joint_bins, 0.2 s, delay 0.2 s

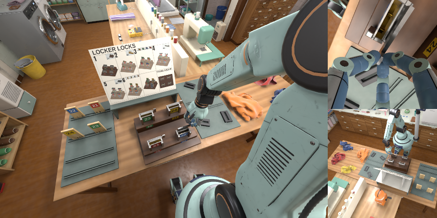R joints 2 10 131 10 36 -23, 319 15 142, -8 10 -99, 97 22 -5, 3, tips 0 -12 148, 6 5 145, -7 5 145. Torso joints 280. Base. Camera 42 201 715, 55 -8 -83, -14 -99 0

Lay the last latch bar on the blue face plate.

122 131 129 114 120 145 0 128 128 128 128 128 128 128 128 128 128 128 128 128
